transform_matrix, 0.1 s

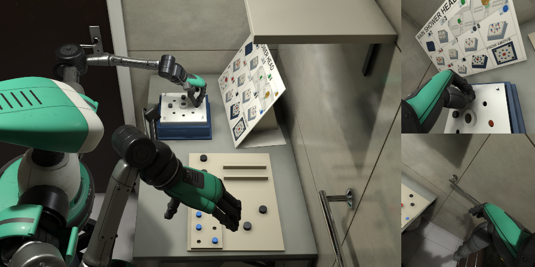R 437 -275 484, 0 0 -100, 100 0 0, 96, tips 15 -12 123, 21 106 124, 4 106 125, -13 107 122, -28 104 102. L 431 517 100, 2 2 -100, -85 -52 -3, 0, tips 15 -41 124, 24 -50 125, 6 -50 124, -10 -40 58, -21 -40 53. Base. Camera 427 -762 1154, 1 72 -69, 100 -1 1
right matrix: -0.001 1.000 -0.002 0.437 1.000 0.001 0.004 -0.275 0.004 -0.002 -1.000 0.484; gripper: 0.096; thumb: 0.015 -0.012 0.123; index: 0.021 0.106 0.124; middle: 0.004 0.106 0.125; ring: -0.013 0.107 0.122; little: -0.028 0.104 0.102
left matrix: 0.518 -0.855 0.023 0.431 -0.855 -0.518 0.019 0.517 -0.004 -0.030 -1.000 0.100; gripper: 0.000; thumb: 0.015 -0.041 0.124; index: 0.024 -0.050 0.125; middle: 0.006 -0.050 0.124; ring: -0.010 -0.040 0.058; little: -0.021 -0.040 0.053
base: 0.000 0.000 0.000

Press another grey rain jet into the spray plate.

right matrix: -0.001 1.000 -0.003 0.439 1.000 0.001 0.001 -0.272 0.001 -0.003 -1.000 0.485
left matrix: 0.520 -0.854 0.015 0.431 -0.854 -0.520 0.015 0.517 -0.005 -0.021 -1.000 0.099; gripper: 0.017; thumb: 0.015 -0.028 0.124; index: 0.025 -0.065 0.126; middle: 0.006 -0.066 0.126; ring: -0.010 -0.040 0.064; little: -0.021 -0.039 0.056
